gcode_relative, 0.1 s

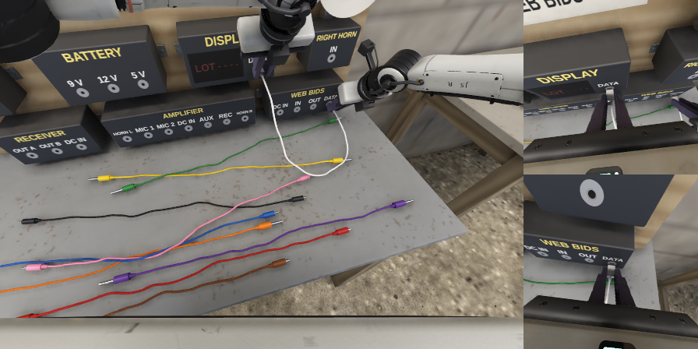R 718 -231 61, 62 16 -77, 26 -97 0, 17. L 655 -1 211, 61 17 -77, 26 -97 0, 17. Base. Head 0 54. Camera 141 0 481, 59 0 -80, 0 -100 0

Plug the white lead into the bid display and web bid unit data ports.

T1 G91 G1 X2.3 Y0.3 Z0.1 A0.0 B0.0 C0.0 S0.0
T2 G91 G1 X0.0 Y0.0 Z0.0 A0.0 B0.0 C0.0 S0.0
